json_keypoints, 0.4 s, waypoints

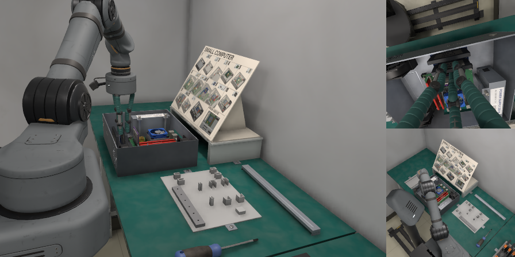R 286 549 78, 0 1 -100, -49 87 1, 16. Base. Camera 103 -518 491, 37 86 -35, 93 -37 5
{"arm": {"points": [286.0, 547.7, 198.2, 295.3, 533.2, 78.1, 277.4, 564.9, 78.4]}, "base": [0.0, 0.0, 0.000]}

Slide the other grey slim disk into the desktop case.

{"arm": {"points": [286.1, 547.7, 188.8, 293.4, 536.6, 68.7, 279.4, 561.5, 68.9]}}
